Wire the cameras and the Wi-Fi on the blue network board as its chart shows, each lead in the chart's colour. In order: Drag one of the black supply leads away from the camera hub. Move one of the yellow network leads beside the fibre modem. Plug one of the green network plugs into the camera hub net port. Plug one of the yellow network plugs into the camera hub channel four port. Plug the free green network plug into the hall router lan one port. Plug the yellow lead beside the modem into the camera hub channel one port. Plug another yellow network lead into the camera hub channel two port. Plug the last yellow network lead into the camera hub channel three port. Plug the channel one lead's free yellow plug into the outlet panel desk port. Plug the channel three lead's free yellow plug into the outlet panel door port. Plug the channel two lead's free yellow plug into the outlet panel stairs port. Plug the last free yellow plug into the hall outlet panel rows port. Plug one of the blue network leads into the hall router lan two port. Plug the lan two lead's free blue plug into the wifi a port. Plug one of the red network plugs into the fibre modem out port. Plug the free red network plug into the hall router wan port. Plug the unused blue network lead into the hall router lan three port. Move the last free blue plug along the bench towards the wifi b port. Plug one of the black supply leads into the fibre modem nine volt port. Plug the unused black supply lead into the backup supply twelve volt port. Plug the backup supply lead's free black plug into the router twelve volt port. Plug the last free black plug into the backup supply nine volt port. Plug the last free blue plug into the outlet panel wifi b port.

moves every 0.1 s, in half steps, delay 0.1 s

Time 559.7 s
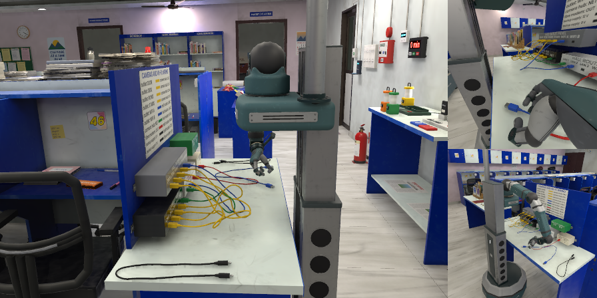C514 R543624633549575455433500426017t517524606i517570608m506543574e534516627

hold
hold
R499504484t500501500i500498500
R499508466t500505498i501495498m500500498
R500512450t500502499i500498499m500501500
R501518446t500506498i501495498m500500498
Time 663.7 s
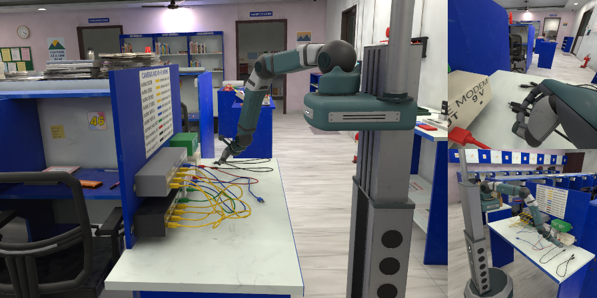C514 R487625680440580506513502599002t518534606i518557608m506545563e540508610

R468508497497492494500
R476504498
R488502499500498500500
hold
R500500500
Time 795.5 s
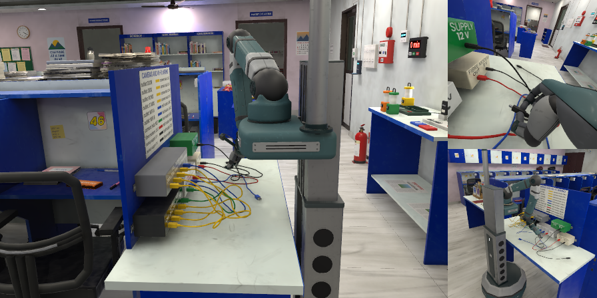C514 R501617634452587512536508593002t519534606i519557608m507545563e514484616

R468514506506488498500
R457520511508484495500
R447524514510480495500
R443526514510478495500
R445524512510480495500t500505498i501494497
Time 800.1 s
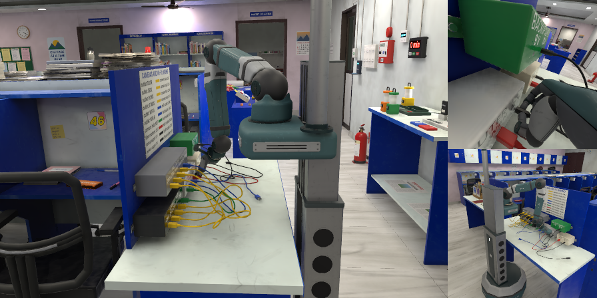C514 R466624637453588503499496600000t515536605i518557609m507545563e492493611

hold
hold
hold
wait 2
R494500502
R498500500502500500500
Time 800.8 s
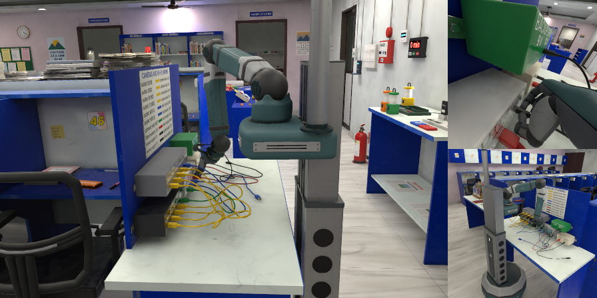C514 R465624637453588503498496600000t515536605i518558609m507545563e491492610

R504500500
R506500500
R506500500500500498500
hold
Rt504519488
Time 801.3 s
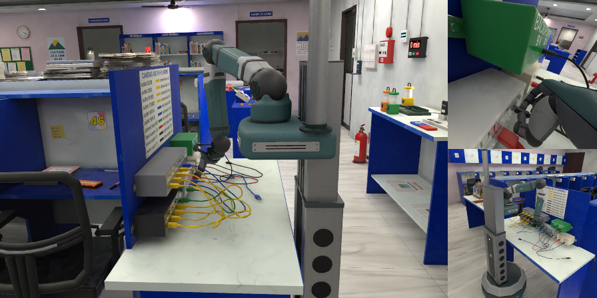C514 R466624638453588503499496600000t516536606i518557609m507545563e492493611

hold
hold
R500500500 B500500500
hold
hold
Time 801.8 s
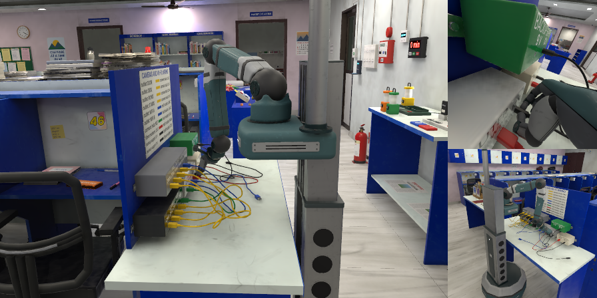C514 R466624638454589503499496600000t517536606i518557609m507545563e492493611

hold
R500500500
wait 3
Rt502514492i503486491
Rt501504498i501495498
Rt500499500i500501500
Rt500496501i499503500
Rt500494502i499507500m500500501
Rt500493500i499508499m500499505
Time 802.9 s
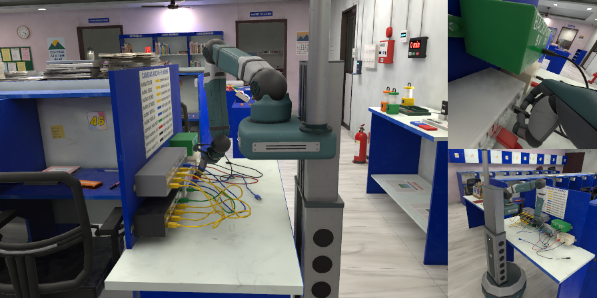C514 R466624638454589503499496600004t516533606i518559609m507545563e492492611

Rt501493500i500505499m500499506
Ri500501499m500500506
R504498498t502495501m500500506
R510490497t502495501m500500505
R518480497500504500500
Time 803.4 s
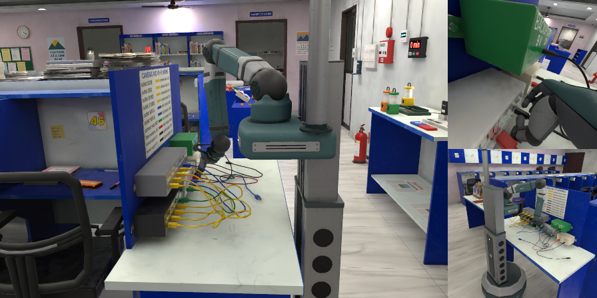C514 R466624638454588503499496600010t516529606i518564608m507544571e492492611

R532466494500506500500t502494501m500500502
R542458495500508500500
R550462496500510500500t500503499
R552470496500512500500t499505499
R542478497500510500500t499505499
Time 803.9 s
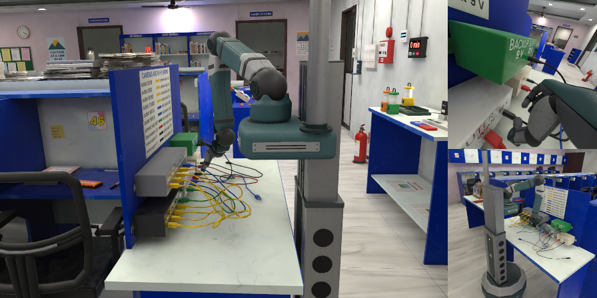C514 R474616637454589506504496600014t519525606i518564608m507544574e497484610

R528486498500506500500t499503500
R514494499t500501501
R506498502
R502500502500500500500
hold
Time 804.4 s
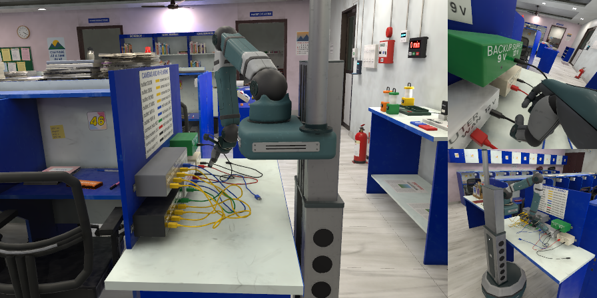C514 R480613636454589508509496599009t518530607i518564608m507544574e501481610

R504498500500502500500t499494500i499506500
R518488503496506500500
R539474507490514501500
R565458515484526501500
R588446528482534503500
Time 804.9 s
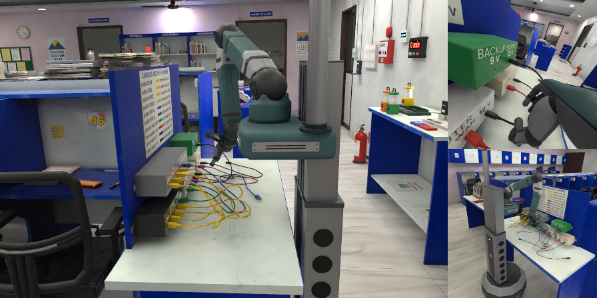C514 R485609637455589507516500599018t517524607i517570608m507544574e508474609

R596450551486538505500
R594462576490538505500
R589474596496536506500
R586480608500532506500
R574490613504528506500
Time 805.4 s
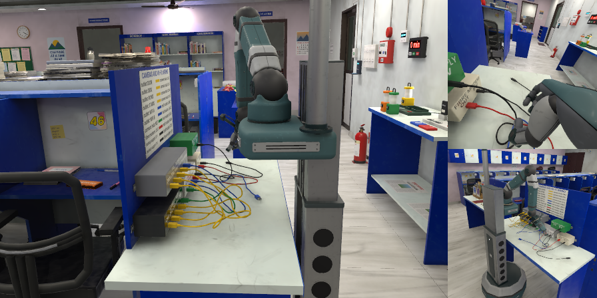C514 R507599655453587514546510588018t517524607i517570608m507544574e525465606

R556502614506522506500
R524522617508512505500
R494542617510504503500
R472558614512498503500
R461566607514496503500
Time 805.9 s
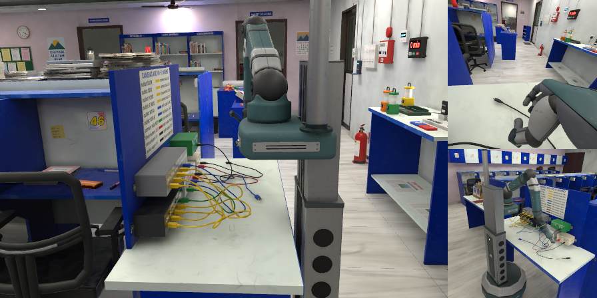C514 R514604684451583525556508582018t517524607i517570608m507544574e527480616

R458578585514496505500
R462584561514498505500
R470574536512498505500
R481554515510498503500
R490528505
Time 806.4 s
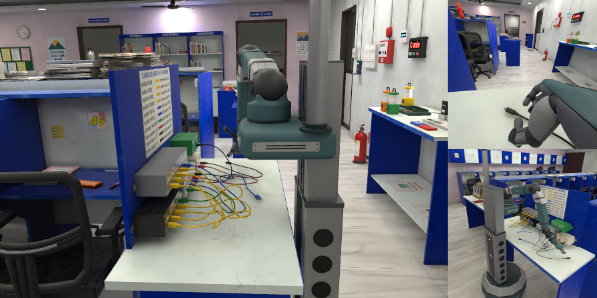C514 R504622702447579532554502584018t517524607i517570608m507544574e523503625

hold
hold
hold
hold
R497504514t501505500i501495500
R494510530500498498500t501505498i501495498m500500499
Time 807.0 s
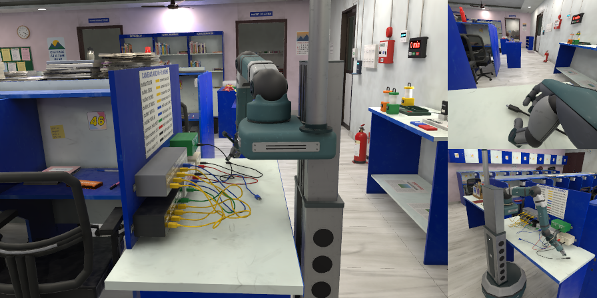C514 R504625703447578534554500584017t517525607i517569608m507544574e523505625

R491518545t501504500i501496500m499500500
R491522547498498498500t500505498i501495498m500500499
R496530532t500501501i500499501m500500501
R499534514t500502499i500496499m500500499
R502534502t500497501i500501501m500500501
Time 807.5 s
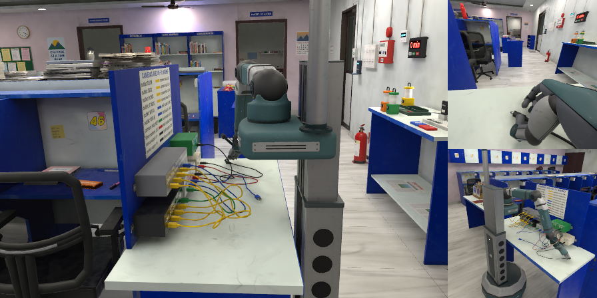C514 R502631712448579532553501585008t518530606i518564607m506544574e522515626

R502526500t500498501i500502501
R502516500
hold
Ri499501500
hold
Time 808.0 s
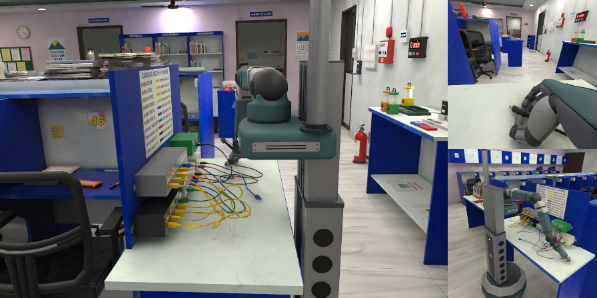C514 R502635712448579532553500585011t518529606i518565607m506544574e522518627

Rt499500500
Rt499504500i500497501
Rt499505500i500496501
Rt500505500
R500504498i501495500
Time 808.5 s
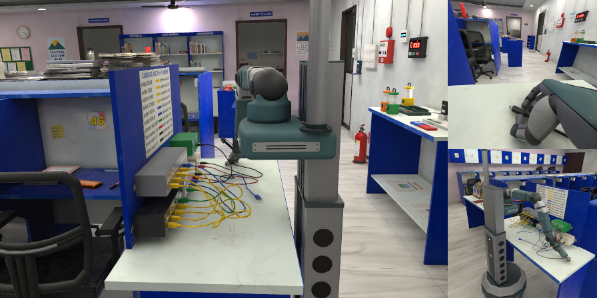C514 R502634712448579532553500585005t518532607i518562608m506544574e522518627

Ri501495500
Rt500497500i501495500
Rt500498499i500499499
Rt500503498i500497498m500500498
Rt500508496i500495496m500500497
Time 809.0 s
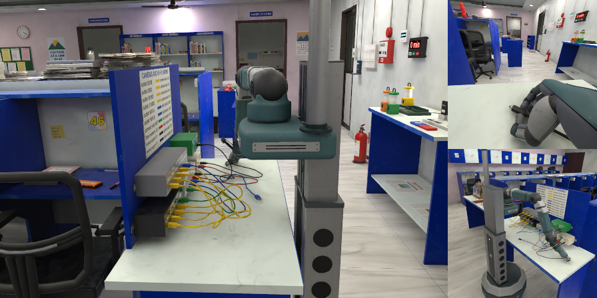C514 R502635712448579532553500585004t518532606i519558607m506544574e522518627

Rt500509496i501494496m500500497
Rt500508497i501492497m500500497
R500494500m500500497
R500482500m500500497
R500464500m500500497
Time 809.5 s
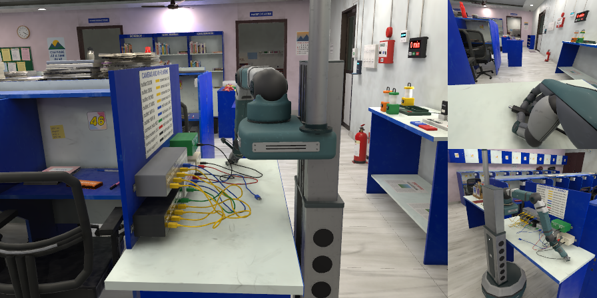C514 R502633712448579532553501585001t517535605i518557608m507544569e522517627

R500450500t501504499i501495498m500500497
R498452500t501503499i501496498m500500497
R498464500m500500497
R498482500m500500497
Rm500501498
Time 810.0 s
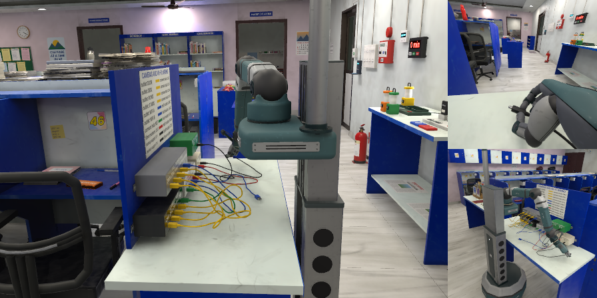C514 R502624712448579532553500585001t518534606i519557608m507544564e522508626

R500500498
hold
hold
R510488493498500498500
R521472484494502496500
R538448471488504497500
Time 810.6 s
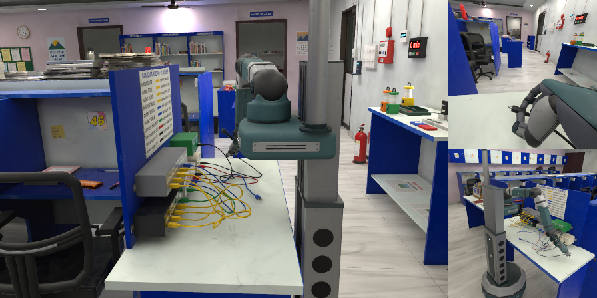C514 R504621710449580531553501585002t518534606i519557608m507545563e523504625

R549432456482504495500
R550426442479504493500t501505498i501494497
R545428431477502494500t501506497i501493496
R534436415480500495500t501507497i501492495
R525444404482500495500t502508497
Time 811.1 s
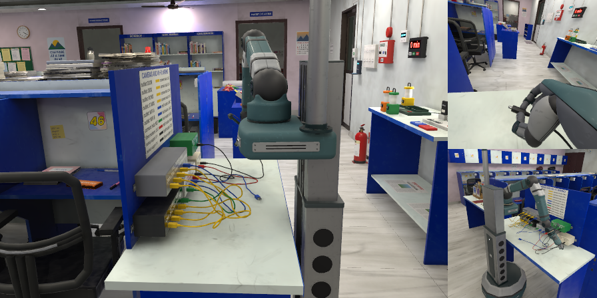C514 R515606697453586520556511582001t518534606i518557608m507545563e528485619

R517450397482498495500t502509496i502491494
R511452395484496495500t502510496i502490494
R501460394488494497500
R487470395494492496500
R467484396500484496500
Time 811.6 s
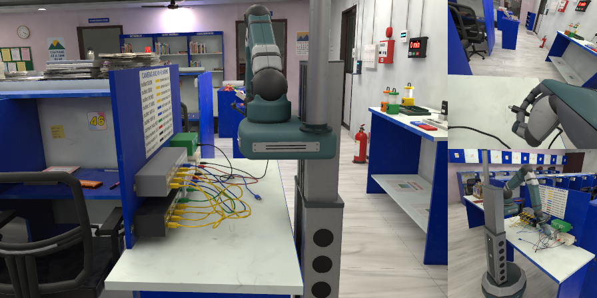C514 R518593667456589508554519582001t518535606i518557608m507545563e530461603

R449496399508480495500
R437504408512476497500
R432510421512476499500
R430516445512478501500
R428522467510480503500
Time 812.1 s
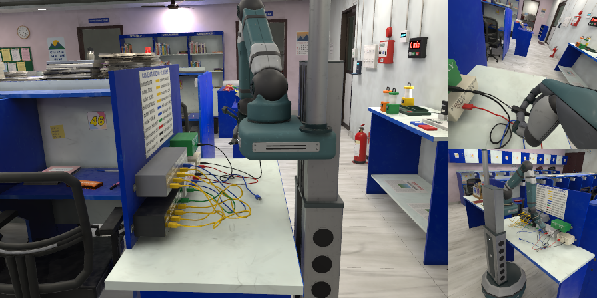C514 R504594646456590509537509592001t518535606i518557608m507545563e522459599

R427526487510484505500
R426526497509486507500t501508497i502491495m500500499
R430526499509486507500t501509496i502490494
R434524501508486505500t501510496i502489494
R450518500506490506500
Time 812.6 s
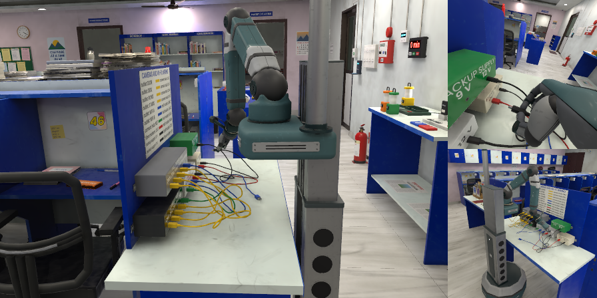C514 R486601645451587509524503597001t518535606i518557608m507545562e510468605

R466512500504494504500t502507498i502492496
R484506499t501504499i501495497
hold
R498498498
Rt501505498
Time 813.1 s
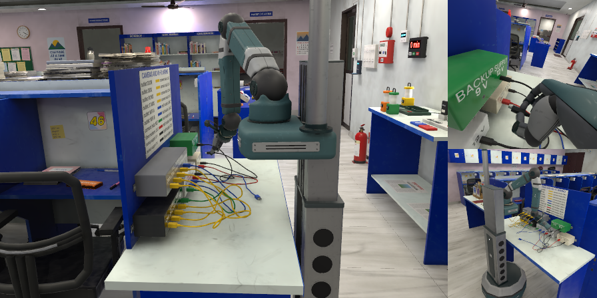C514 R482602645450586510521502598002t518534607i518557608m507545562e507471605

hold
R500500500
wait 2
R492496501506496500500
R484490499510492499500
R474484498516488501500
R468480496522486500500
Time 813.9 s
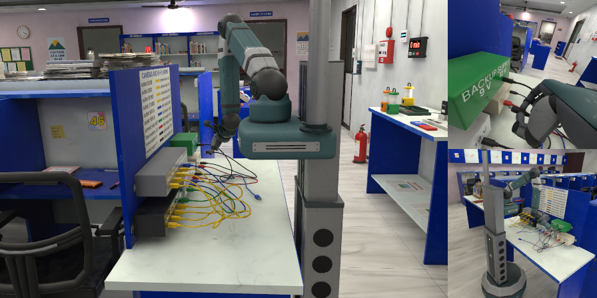C514 R479601645449585512518497598002t518534607i518557608m507545562e506471605

R466482496522484500500
R466484496520486501500
R472490500512490501500
R480494499506494500500
R484498501502496500500
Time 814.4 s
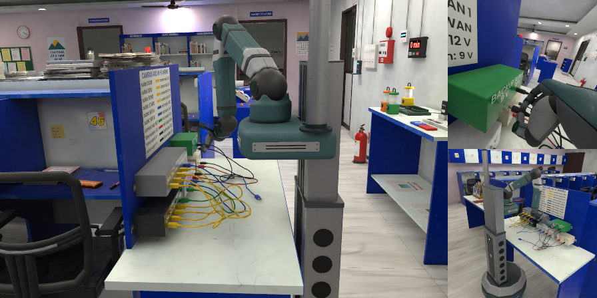C514 R472597645448583519507482598002t518534607i518557608m507545562e502472604

R486500501
R488500501500498502500
hold
R494500502t502506498i501494497
R496500502t502507497i501493496
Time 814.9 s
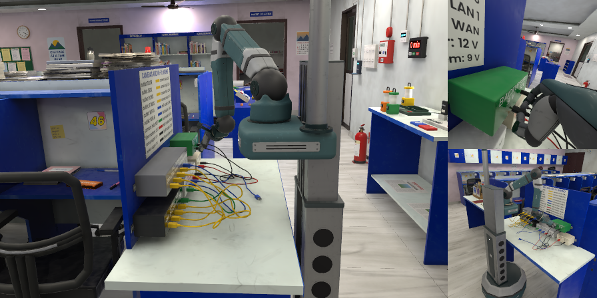C514 R469597645447583519505481598002t517534606i518557608m507545562e500473604

Rt502508496i502492495
Rt502509496i502491494
Rt502510496i502490494
Ri502489494
Rt503512494i503487492m500500501
